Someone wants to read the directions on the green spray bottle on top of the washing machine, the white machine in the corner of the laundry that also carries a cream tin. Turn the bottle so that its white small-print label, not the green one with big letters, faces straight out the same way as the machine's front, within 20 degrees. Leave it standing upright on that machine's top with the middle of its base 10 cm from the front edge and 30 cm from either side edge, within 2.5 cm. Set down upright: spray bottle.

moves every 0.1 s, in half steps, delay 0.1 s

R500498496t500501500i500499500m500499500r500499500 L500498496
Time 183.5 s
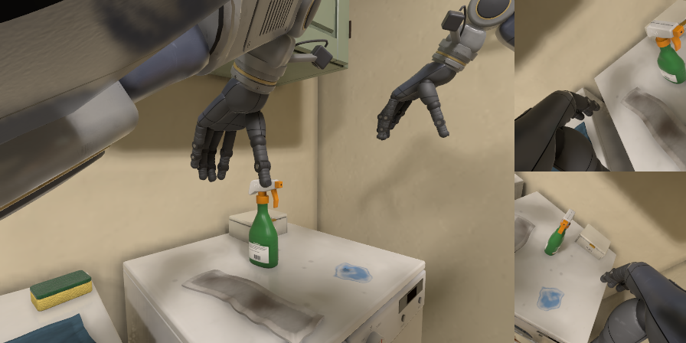C505 R580494390500600500435500576096t515488623i521606624m504606625r487607622l472604602e654493354 L493510351500600500566500424096t515512623i521394624m504394625r487393622l472396602e477493268

R494502497500504502500t500509501i500491501m500491500r500491500l500493504
R486510500501508506500i500492501m500488500r500488500l500491505
R473522503502514512500t500508501i500494501m500490500
R463532505501522520500t500505500i500495500r500496500
R455538506503526523500t500507501i500496500m500499500
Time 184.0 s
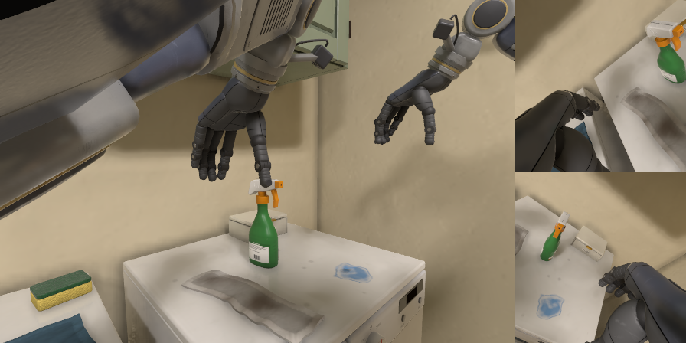C505 R575498391493600501442495581083t515498624i521596626m504594625r487595622l472596607e653496354 L493510351500600500566500424096t515512623i521394624m504394625r487393622l472396602e477493268

R453540506503526523500t500516501i500492501m500497500r500499500
R453540506503526525500t500499500i500500499m500499500
R453540506503526525500t500495499i500502499
R455540504503526523500m500501500e475546489
R453540504503528523500i500501500e473546487
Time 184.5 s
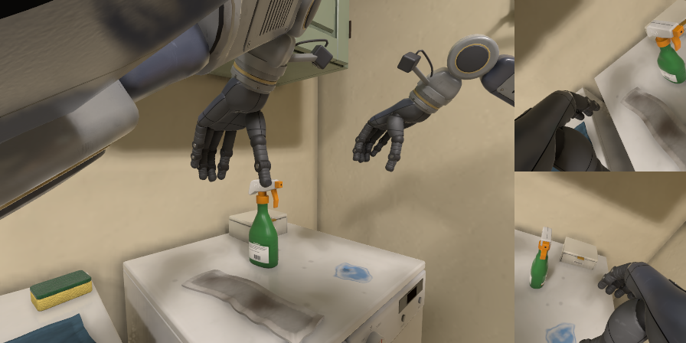C505 R561509394472596507466483593076t515502625i521593625m504593625r488594622l472595607e647510351 L493510351500600500566500425096t515512623i521394624m504394625r487393622l472396602e477493268

R453540504503528525500e468548484
R453542504503526525500
R453542504503526523500
R453542504503528523500
R453542506503528523500
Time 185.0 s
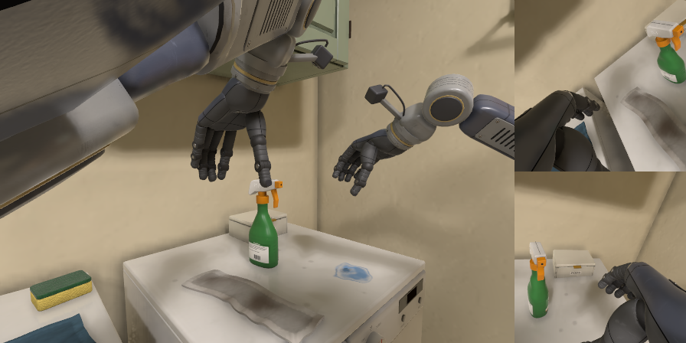C505 R548521397454587519496476597078t515500624i521593625m504593625r488594622l472595607e639524346 L493510351500600500566500425096t515512623i521394624m504394625r487393622l472396602e477493268

R453540506503526523500
R453540506503526523500e456532480
R453542506503528525500e456528482
R453542508503528525500
R452542510503528523500
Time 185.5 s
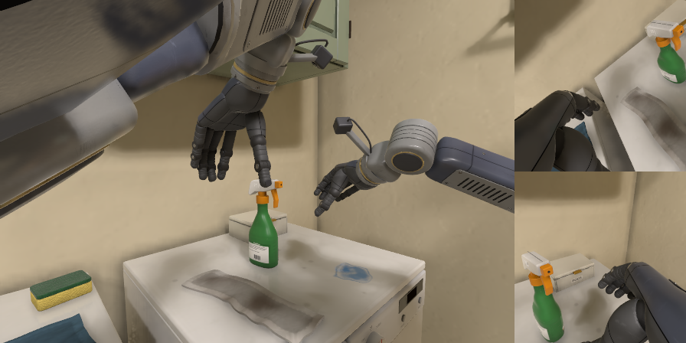C505 R534532400443575534526477594078t515500624i521593625m504593625r488594622l472595607e626534340 L493510351500600500566500425096t515512623i521394624m504394625r487393622l472396602e477493268

R454540512503528525500
R454540512503526525500
R456540513501526522500
R458536513501524522500
R468528512502520518500
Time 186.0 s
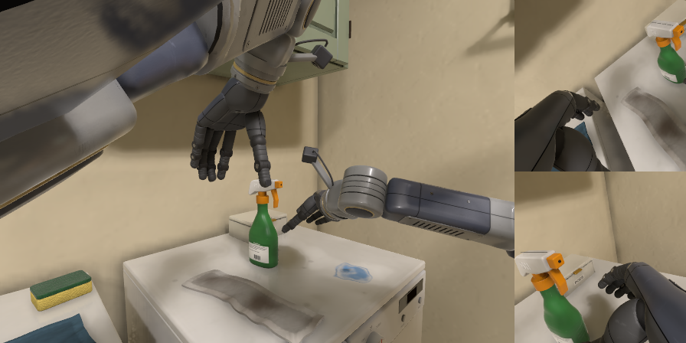C505 R520544405439561550553484583078t515500624i521593625m504593625r488594622l472595607e612538337 L493510351500600500566500425096t515512623i521394624m504394625r487393622l472396602e477493268

R479518509502514512500
R490508503501508506500
R498502500
Re499494508
hold
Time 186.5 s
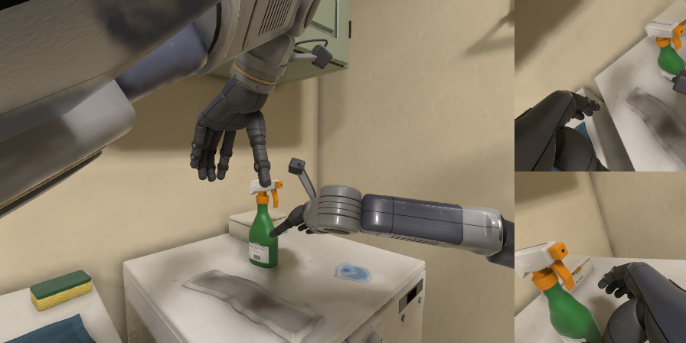C505 R516547407439556557561488578078t515500624i521593625m504593625r488594622l472595607e605537337 L493510351500600500566500425096t515512623i521394624m504394625r487393622l472396602e477493268

hold
hold
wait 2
R502496496
hold
hold
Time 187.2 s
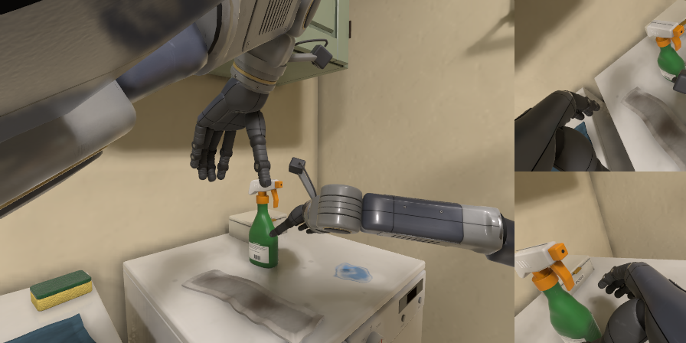C505 R516547407439556557561488578078t515500624i521593625m504593625r488594622l472595607e605537338 L493510351500600500566500425096t515512623i521394624m504394625r487393622l472396602e477493268

R498500500t500502500i500498500m500499500r500499500
R491506507t500506500i500494500m500495500r500495500l501497501
R482516516t500506500i500494500 L500500498
R466530530t500506500i500494500m500495500r500495500
R455540541t500505500i500494500m500495500r500495500l500491501
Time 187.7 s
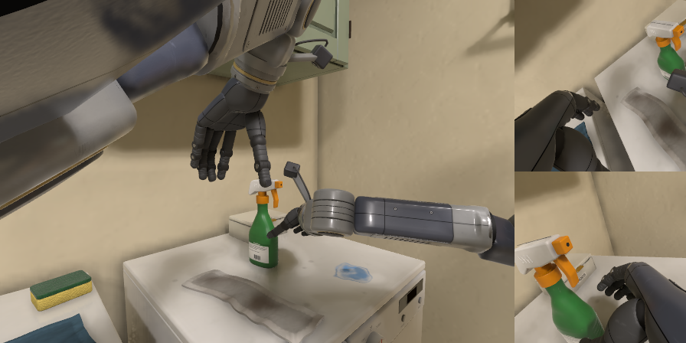C505 R513550410439556557561488578067t515506624i521587625m504589625r488589622l473593608e603535339 L493510351500600500566500425096t515512623i521394624m504394625r487393622l472396602e477493268

R457538539t500505500i500494500m500495500r500495500
R466530532t500505500i500495500m500495500r500495500l500493501
R477518521500502500500t500505500i500495500m500495500r500495500l500494500
R487510510t500504500i500495500m500495500r500495500l500494500
R494504503t500504500i500495500m500495500r500495500l500495500
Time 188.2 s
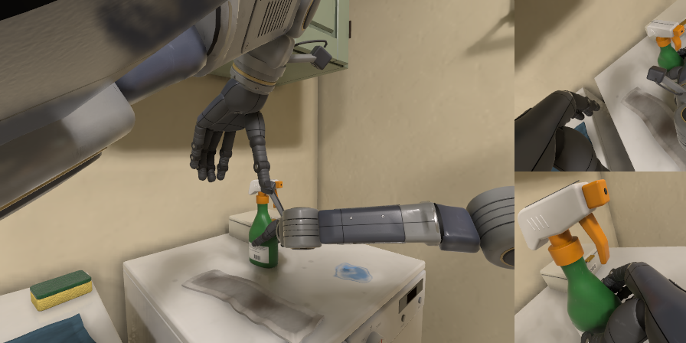C505 R503559419440556557562488577052t515513624i521579625m504581625r488581622l473580609e591529341 L493510351500600500566500425096t515512623i521394624m504394625r487393622l472396602e477493268

Rt500504500i500501500m500495500r500495500l500495500
Rt500499500m500495500r500495500l500495500
Rt500501500i500499500m500499500r500495500l500498500
Rt501512499i500493500m500497499
Rt502525495i500487498m500495498
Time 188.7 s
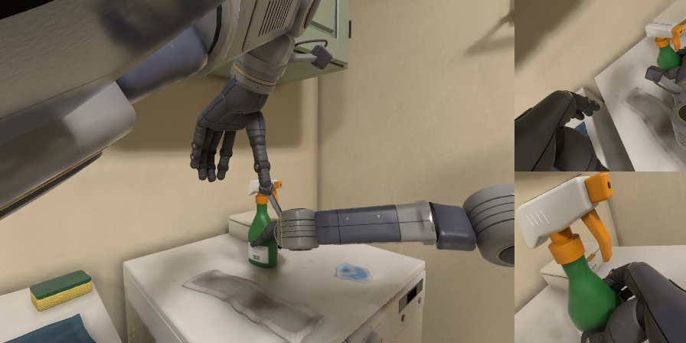C505 R503559419440556557562488578047t515514624i521577625m504576625r488574622l473574609e589528341 L493510351500600500566500425096t515512623i521394624m504394625r487393622l472396602e477493268

R502498498t502533492i500484497m500492498r500496499
Rt502531492m500492498r500495499
Rt502532492i499482497m500490498l500498500
R502496498
R502482498l500498500
R502468498e503490510
R500458498
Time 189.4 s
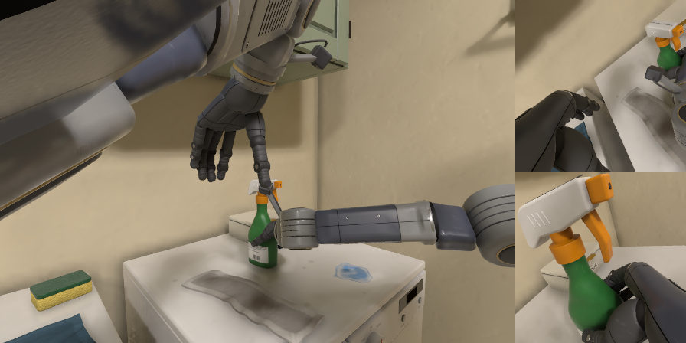C505 R503558419440556557562488577045t515516624i520576626m504576625r487574622l472573609e589528342 L493510351500600500566500425096t515512623i521394624m504394625r487393622l472396602e477493268

R500460496
R503474494
hold
hold
R500496498
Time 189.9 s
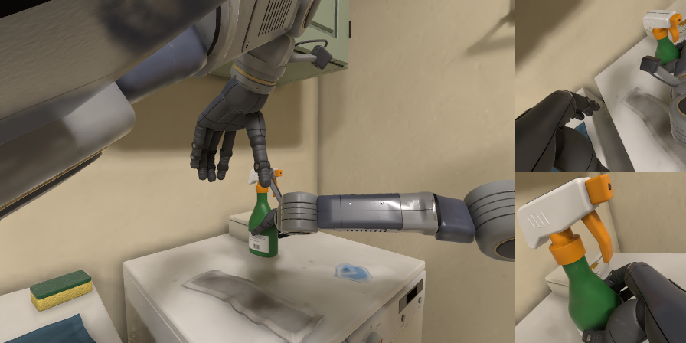C505 R503552419440556557562488577045t515516624i520576626m504576625r487574622l472572609e591527343 L493510351500600500566500425096t515512623i521394624m504394625r487393622l472396602e477493268

hold
R507494493502494500500
R513492490500488500500
R522494485500480500500
R529492479500470502500
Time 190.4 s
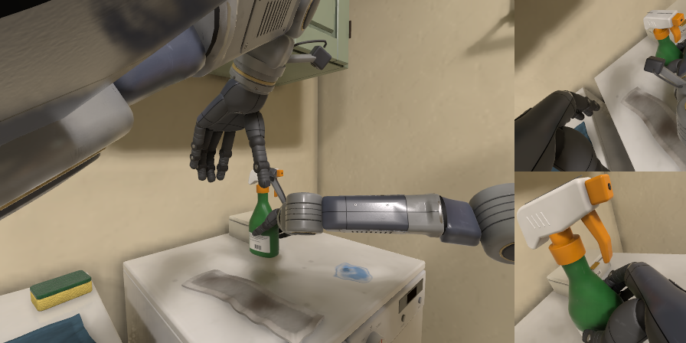C505 R504552419437556554559488580045t515516624i520576626m504575625r487574622l472572609e594529343 L493510351500600500566500425096t515512623i521394624m504394625r487393622l472396602e477493268

R533494476500466502500
R533492474502464500500e578520490
R534494472500462500500e576512491
R533494474500462500500e571506493
R532496474500464500500e569496499
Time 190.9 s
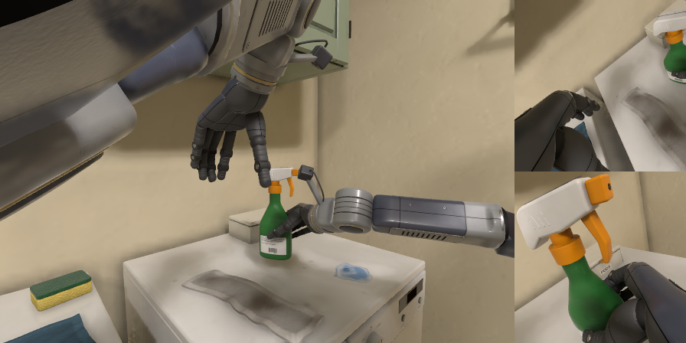C505 R512551412423556532530488595045t515516624i520576626m504575625r487574622l472572609e615536340 L493510351500600500566500424096t515512623i521394624m504394625r487393622l472396602e477493268

R532496474500464500500e569478511
R531494476500462500500e573460525
R531496476500462500500e574440539
R531500476500464500500e568416553
R531500476500464500500e557392560
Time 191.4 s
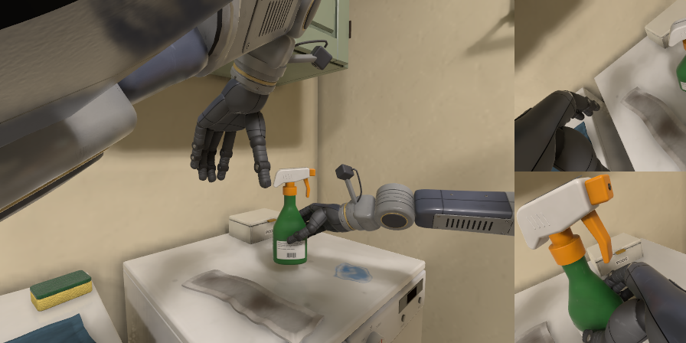C505 R520551404417556503495487599045t515516624i520576626m504575625r487574622l472572609e635529343 L493510351500600500566500425096t515512623i521394624m504394625r487393622l472396602e477493268

R531502476500462500500
R531502478500464500500
R531502480498466500500
R527502479498464500500
R525504481500466500500
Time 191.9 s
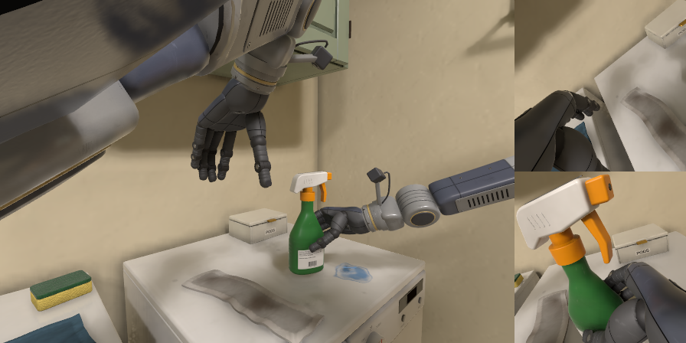C505 R528553397420555475462488592045t515516624i520576626m504575625r487574622l472572609e645498357 L493510351500600500566500425096t515512623i521394624m504394625r487393622l472396602e477493268

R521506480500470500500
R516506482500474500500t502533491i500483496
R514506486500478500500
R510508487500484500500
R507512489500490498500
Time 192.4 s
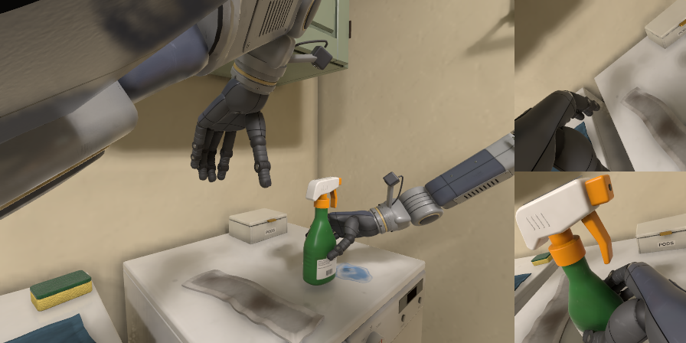C505 R534556392431555453438488578044t514516624i521576625m504575625r487574622l472572609e637485363 L493510351500600500566500425096t515512623i521394624m504394625r487393622l472396602e477493268

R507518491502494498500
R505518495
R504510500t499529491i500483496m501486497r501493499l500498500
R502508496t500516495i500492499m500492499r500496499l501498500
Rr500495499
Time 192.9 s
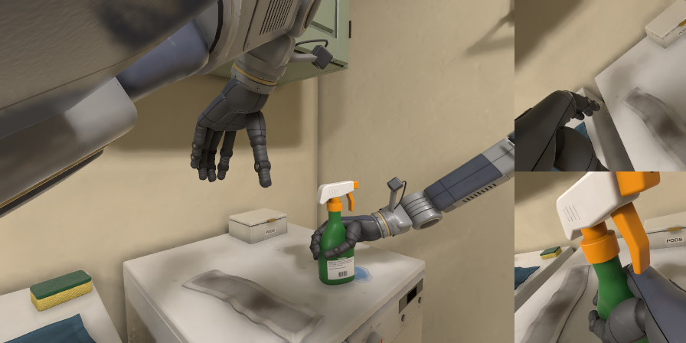C505 R535558390432555451435487575009t518539620i521560622m504566623r488573622l472575609e637487363 L493510351500600500566500425096t515512623i521394624m504394625r487393622l472396602e477493268

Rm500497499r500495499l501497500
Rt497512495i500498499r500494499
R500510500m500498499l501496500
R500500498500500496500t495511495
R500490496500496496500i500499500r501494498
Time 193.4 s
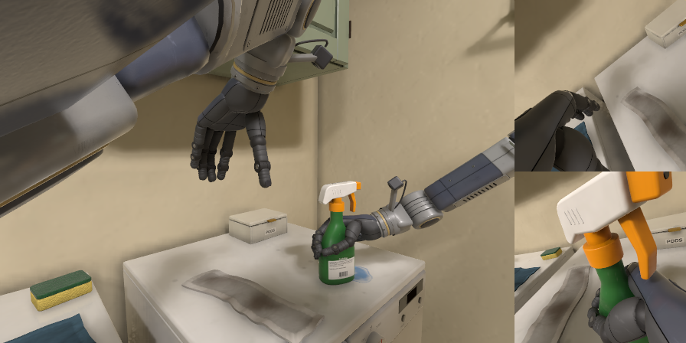C505 R535557390432554451435487575003t521542619i521556622m504562623r487572622l472575609e637487363 L493510351500600500566500425096t515512623i521394624m504394625r487393622l472396602e477493268

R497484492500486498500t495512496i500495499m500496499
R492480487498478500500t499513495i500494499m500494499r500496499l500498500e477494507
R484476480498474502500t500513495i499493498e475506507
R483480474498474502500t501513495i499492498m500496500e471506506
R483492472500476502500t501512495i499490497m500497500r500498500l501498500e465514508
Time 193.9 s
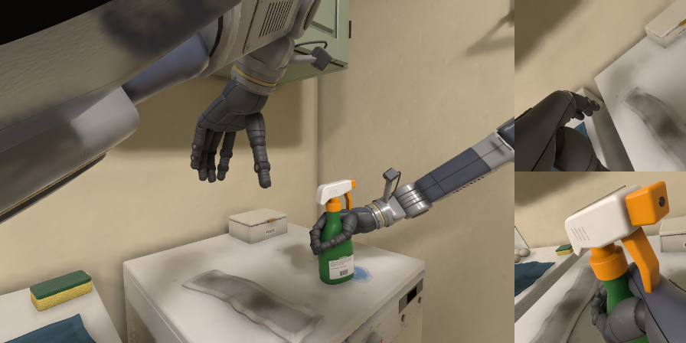C505 R534553388440554440425488565000t517547618i521556623m504556622r488567621l472574609e633484364 L493510352500600500566500425096t515512623i521394624m504394625r487393622l472396602e477493268

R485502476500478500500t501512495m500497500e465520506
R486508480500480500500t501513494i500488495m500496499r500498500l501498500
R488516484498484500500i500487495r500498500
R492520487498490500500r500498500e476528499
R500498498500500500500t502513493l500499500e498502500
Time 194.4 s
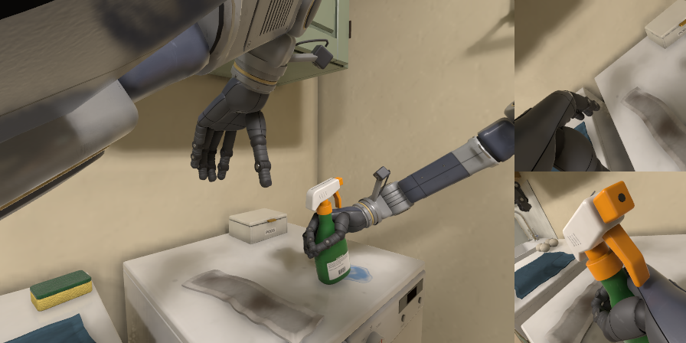C505 R530553383453553429414488549000t517549619i521556624m504552622r488564621l473571609e625487366 L493510351500600500566500425096t515512623i521394624m504394625r487393622l472396602e477493268

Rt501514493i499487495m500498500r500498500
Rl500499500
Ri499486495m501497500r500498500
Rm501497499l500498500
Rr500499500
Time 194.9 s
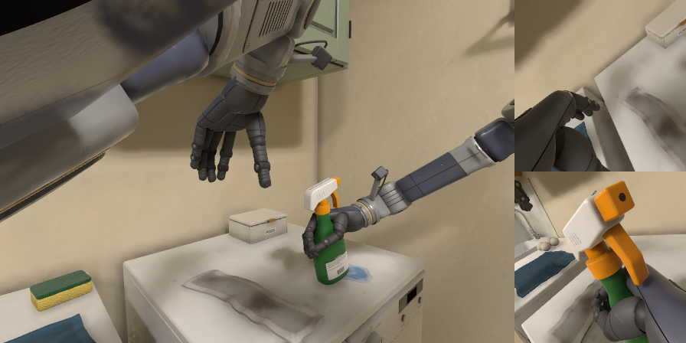C505 R530553383453553429413488549000t517549619i521556624m504551623r488562621l473570609e625487366 L493510351500600500566500425096t515512623i521394624m504394625r487393622l472396602e477493268

R502500498498502502500t501505498i499494497m499506501r500505501l500503500
R504498500498502504500t499478506i500516502m499525504r500515503l499513501
R506498503495500507500t499459506i501533502m499536504r500529501l497521499
R508498503491500509500t499454504i500531502m500535501r500523500l500520497
R509496505491500511500t499467499i499523498r500514499
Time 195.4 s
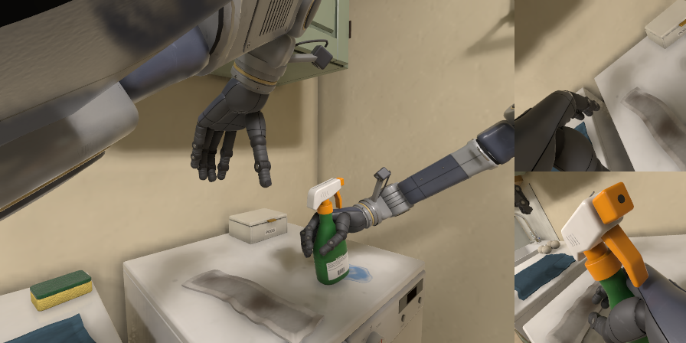C505 R531552383451550428414486549029t516529625i522572627m504574627r488577623l471584610e626489365 L493510351500600500566500424096t515512623i521394624m504394625r487393622l472396602e477493268

R509494507490500513500t499479497i499510498r500508499l501505498
R509494505490500513500t499488497
R509496505491500511500t500496499
R509498505491500509500t500505501
R510498503493500509500
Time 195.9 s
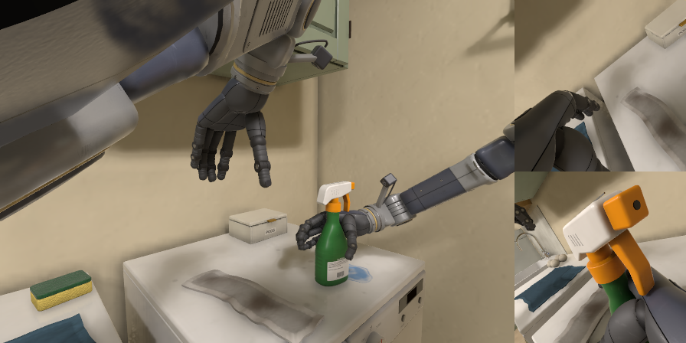C505 R534551386446537424416482551087t515492623i521594625m504594626r488595622l472594607e625496364 L493510351500600500566500425096t515512623i521394624m504394625r487393622l472396602e477493268

R508498501495500507500t500505501
R504498500495500505500
R502498500t500502500
R500498500500502500500
R500498502500504498500
